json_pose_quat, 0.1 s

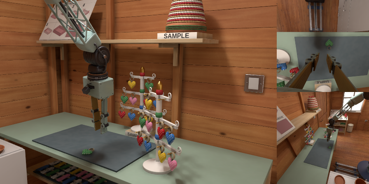R 902 65 146, 15 10 -98, 13 98 12, 36. Base. Camera 81 -736 510, 80 57 -17, 58 -81 1
{"arm": {"position": [0.902, 0.065, 0.146], "rotation": [0.072, 0.070, 0.993, 0.057], "gripper": 0.036}, "base": [0.000, 0.000, 0.000]}

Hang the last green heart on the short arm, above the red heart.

{"arm": {"position": [0.904, 0.089, 0.122], "rotation": [-0.009, 0.038, 0.998, 0.042]}}
